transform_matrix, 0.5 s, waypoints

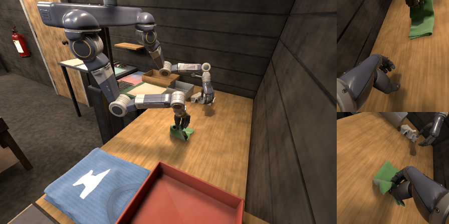R 429 10 898, 0 -15 -99, 0 99 -15, 4, tips 15 40 123, 21 59 125, 3 59 125, -13 54 122, -28 55 109. L 474 379 914, -7 5 -100, -65 76 8, 45, tips 15 -17 124, 21 -77 125, 4 -77 126, -13 -77 121, -28 -79 109. Base. Camera 674 -651 1469, -36 75 -55, 89 46 5
right matrix: -1.000 -0.002 -0.001 0.429 -0.002 0.988 -0.155 0.010 0.001 -0.155 -0.988 0.898; gripper: 0.004; thumb: 0.015 0.040 0.123; index: 0.021 0.059 0.125; middle: 0.003 0.059 0.125; ring: -0.013 0.054 0.122; little: -0.028 0.055 0.109
left matrix: -0.760 -0.646 -0.065 0.474 -0.649 0.759 0.053 0.379 0.015 0.083 -0.996 0.914; gripper: 0.045; thumb: 0.015 -0.017 0.124; index: 0.021 -0.077 0.125; middle: 0.004 -0.077 0.126; ring: -0.013 -0.077 0.121; little: -0.028 -0.079 0.109
base: 0.000 0.000 0.000

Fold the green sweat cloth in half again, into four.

right matrix: -1.000 -0.002 -0.001 0.429 -0.002 0.965 -0.263 0.046 0.001 -0.263 -0.965 0.900; gripper: 0.000; thumb: 0.018 0.056 0.117; index: 0.020 0.048 0.121; middle: 0.004 0.054 0.123; ring: -0.012 0.054 0.122; little: -0.028 0.054 0.109
left matrix: -0.760 -0.646 -0.065 0.474 -0.649 0.759 0.053 0.380 0.015 0.083 -0.996 0.914; index: 0.021 -0.076 0.125; middle: 0.004 -0.077 0.125
